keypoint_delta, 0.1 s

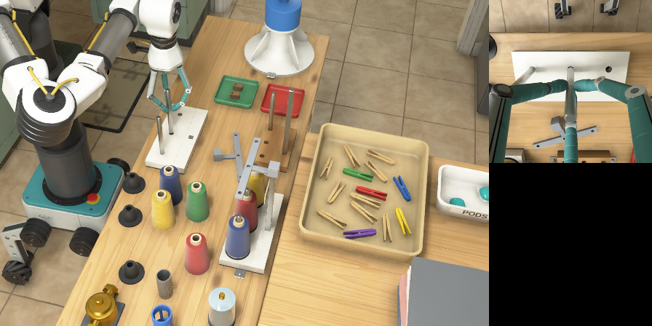R -157 1093 1153, 0 100 0, 69 0 72, 7, tips 0 -10 200, 8 6 199, -8 6 199. Base. Camera 1214, 2 75 66, 100 -3 0

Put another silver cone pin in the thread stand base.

R500507500505500504495500494t500511496i490492496m511493495 B500500500
